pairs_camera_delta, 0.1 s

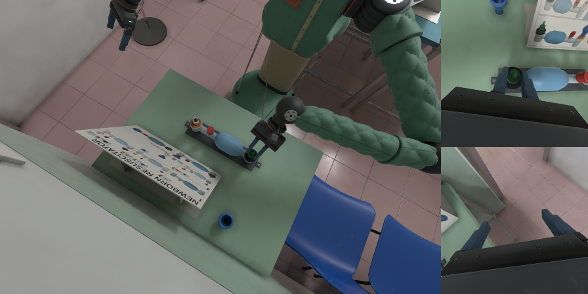R -401 -427 789, -58 51 63, -49 -84 22, 110. L 120 24 766, -48 68 56, -75 -65 15, 27. Base. Camera 1630, 6 -29 -95

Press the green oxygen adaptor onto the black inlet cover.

R: position x=+0 y=+0 z=+0 | L: position x=-1 y=+1 z=+1 rotation rx=+0.2 ry=+0.2 rz=-0.1 grip=-26 | base forward=+0 left=+0 turn_left=+0.0
